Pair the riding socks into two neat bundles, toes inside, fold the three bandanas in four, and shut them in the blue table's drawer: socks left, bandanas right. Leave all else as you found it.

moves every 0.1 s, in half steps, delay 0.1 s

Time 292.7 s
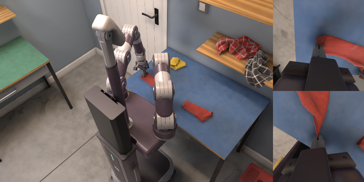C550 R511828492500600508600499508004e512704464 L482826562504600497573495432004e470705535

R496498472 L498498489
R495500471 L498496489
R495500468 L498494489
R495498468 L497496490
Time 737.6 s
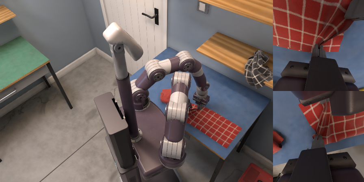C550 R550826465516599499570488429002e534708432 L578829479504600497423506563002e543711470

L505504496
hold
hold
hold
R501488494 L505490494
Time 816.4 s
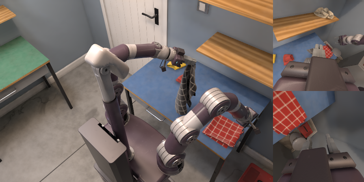C550 R630776423554575538564434540050e557682380 L556712470588546505505500400002e451664428

R454450622571462522500e530516500 Le500504500
R438446602569460540500
R421450571560460554500
R409456539545460562500
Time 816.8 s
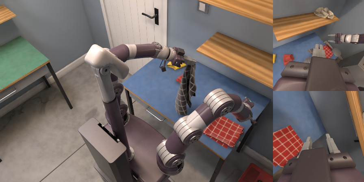C550 R620767446524554581569432525050e563685380 L556712470588547505505500400002e451664428

R403464512529458565500
R406472491517458566500
R415478475505460563500
R427482464497464557500
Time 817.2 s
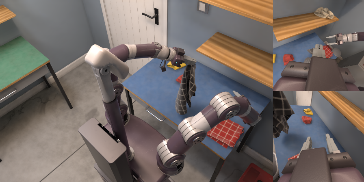C550 R600760448477539589586466537050e569689378 L556712470588546505505500400002e451664428

R439484463492470548500
R453488467491478538500
R469492474493484525500
R481494485496490514500
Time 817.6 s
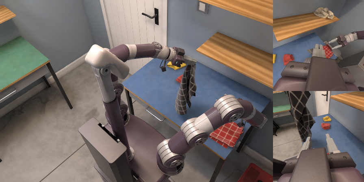C550 R589757440450532580584496554050e572691377 L556712470588546505505500400002e451664428

hold
hold
R497496500500498500505
R496494498500496500500 L497498497500504500500
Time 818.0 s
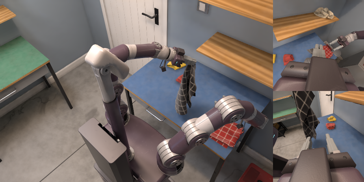C550 R588757439446531578582500557050e572691377 L556712470588546505505500400002e451664428

R496492498500494500500 L499498496501508501500
R496490498500490500500 L500498494500510503500
R494488497500488500506 L502498493500514503500
R494486497500488500500 L500498492500516503500
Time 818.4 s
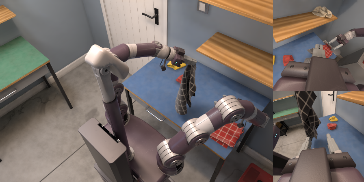C550 R587755438441531575579500562061e572692378 L556712469588548499499501400002e453664430

R494486497500488500505 L500498492500516503500
R493486495500488500500 L499498493500516503500
R494486497501488499504 L499498493500516503500
R494486497501488499500 L500496492500514503500
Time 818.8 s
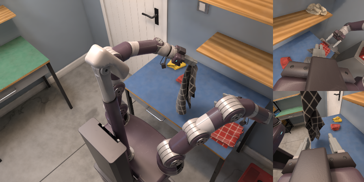C550 R586753438435531569573500568070e573693379 L557712467586550489487501401002e456664432

R494486497500488500504 L500498492500514503500
R494486497501488501500 L499498493500514503500
R494488497501490501500 L499498496501514501500
R496490498500492500500 L499498496500510500500
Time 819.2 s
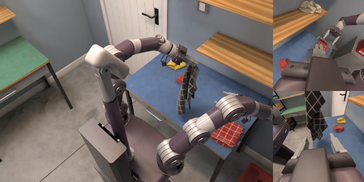C550 R586750437429531563567500575074e574694380 L557712466583552480477500403002e458665435

R496494498500494500500 L499498496500506500500
hold
R497496500500500500504 L497498497500502500500
hold
